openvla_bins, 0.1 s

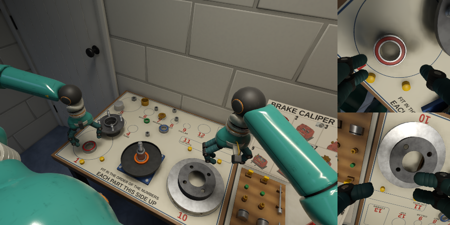R 169 152 578, -5 74 67, -99 -10 4, 47, tips 0 -33 129, 12 31 130, -12 31 130. L -347 112 798, -4 74 67, 91 -26 33, 71, tips 0 45 146, 12 -43 147, -12 -43 147. Base. Camera 710, 5 -74 -67

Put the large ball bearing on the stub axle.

128 128 128 128 128 128 95 128 128 128 128 128 128 128 128 128 127 128 128 129 128 128 142 128 128 128 128 128 128 128 128 128 128 128 128
